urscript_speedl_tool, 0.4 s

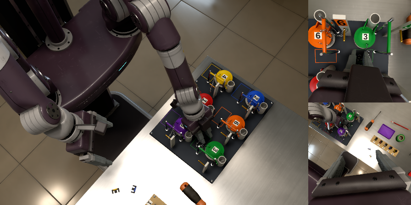R -177 820 242, 43 90 -1, 4 -3 -100, 94. L 110 1092 341, 29 89 -35, -76 0 -65, 23. Base. Camera 1121, -6 92 40, 100 6 0

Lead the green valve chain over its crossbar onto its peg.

speedl(in_tool([0.000, 0.000, 0.000, 0.00, 0.00, 0.00]), a=5) # right
rq_move(0) # right
speedl(in_tool([-0.001, -0.002, 0.021, 0.01, -0.01, 0.01]), a=5) # left
rq_move(192) # left
set_base([0.000, 0.000, 0.000])
